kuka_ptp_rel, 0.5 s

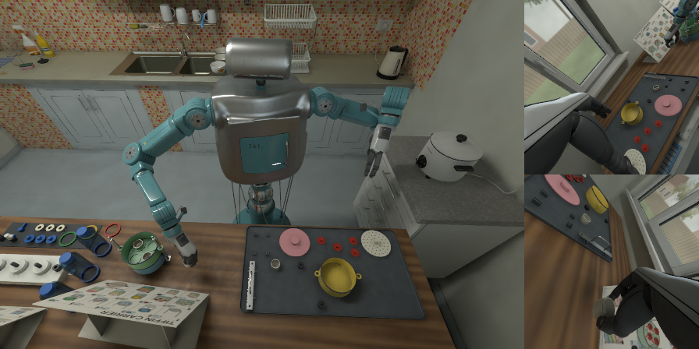R joints 6 62 -21 110 53 -44 -17, 435 -355 103, 17 -19 -97, 75 66 0, 18, tips 15 24 124, 16 69 125, 7 45 63. L joints 14 67 32 136 94 -100 13, 319 339 402, 0 0 -100, -88 48 0, 96, tips 15 12 123, 21 -106 124, 4 -106 125. Torso joints 390. Base. Camera 837 -132 991, -66 11 -74, 17 99 0

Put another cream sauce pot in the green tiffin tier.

R: PTP_REL {A1 -0.44, A2 0.41, A3 0.19, A4 -0.23, A5 0.63, A6 0.70, A7 -0.40}
R: GRIP(2.5)
L: PTP_REL {A1 0.43, A2 0.61, A3 -0.48, A4 0.56, A5 0.28, A6 0.37, A7 0.88}
SET_base({forward -7.1, left -17.7, turn_left -2.89})
